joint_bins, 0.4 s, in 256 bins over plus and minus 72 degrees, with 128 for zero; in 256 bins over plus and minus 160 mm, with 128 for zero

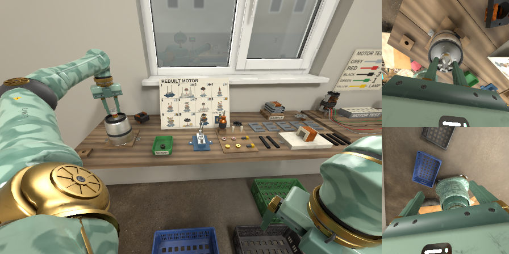R joints 127 11 -100 111 -101 93 -111, 410 12 123, 1 0 -100, 0 -100 0, 110. L joints 52 103 -33 56 140 -123 81, 298 759 176, -1 0 -100, 99 -17 -1, 33. Torso joints 181. Base. Head 50 32. Camera 198 69 454, 55 65 -53, 77 -64 0

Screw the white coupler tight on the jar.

128 128 128 128 128 128 128 255 144 122 125 127 123 116 50 54 128 128 128 128 128 128
